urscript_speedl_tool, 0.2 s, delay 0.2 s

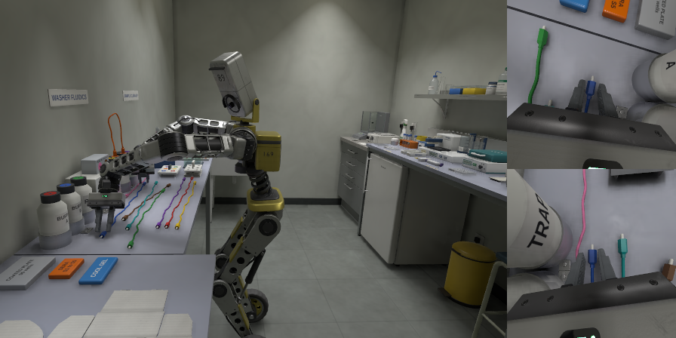R -558 461 1558, -16 82 55, 96 -1 29, 24. L -494 461 969, 7 82 -57, -99 0 -11, 24. Base. Camera 489, 1 24 97, 100 -3 0

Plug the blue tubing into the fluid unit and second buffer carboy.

speedl(in_tool([-0.016, 0.001, 0.025, -0.01, 0.01, 0.00]), a=5) # right
rq_move(199) # right
speedl(in_tool([-0.016, 0.002, 0.024, -0.01, -0.02, 0.00]), a=5) # left
rq_move(200) # left
set_base([0.000, 0.000, 0.00])
